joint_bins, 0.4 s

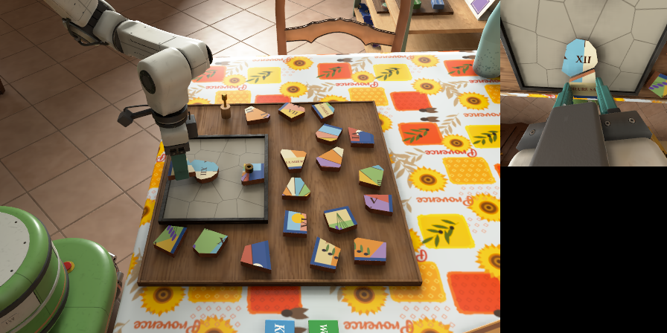R joints -98 47 126 132 -37 -98 -59, 530 -4 52, 0 0 -100, 25 -97 0, 45. Torso joints 491. Base. Camera 730 -780 759, -5 74 -68, 100 3 -4

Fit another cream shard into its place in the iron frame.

128 129 131 125 130 133 129 95 128 128 128 128
